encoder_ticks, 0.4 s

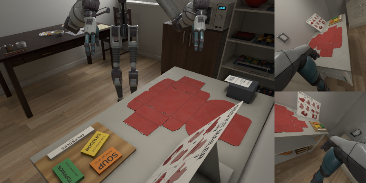R joints 51 18 -38 95 19 -90 38, 768 -54 186, 0 0 -100, 100 0 0, 119, tips 21 -14 152, 30 130 154, 6 130 155. L joints 19 38 16 102 41 -84 -5, 621 554 162, 0 0 -100, -100 0 0, 119, tips 21 13 152, 30 -130 154, 6 -130 154. Torso joints 568. Base. Camera 1803 289 565, -83 -8 -54, -8 100 -2
2633,2250,1614,3129,2260,1023,2478,119,21,-14,152,30,130,154,6,130,155,2269,2484,2226,3204,2518,1087,1994,119,21,13,152,30,-130,154,6,-130,154,568,0,0,2048

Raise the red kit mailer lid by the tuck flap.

2633,2250,1614,3128,2260,1024,2478,119,21,-14,152,30,130,154,6,130,155,2270,2485,2225,3203,2517,1086,1994,119,21,13,152,30,-130,154,6,-130,154,568,53,-69,2131
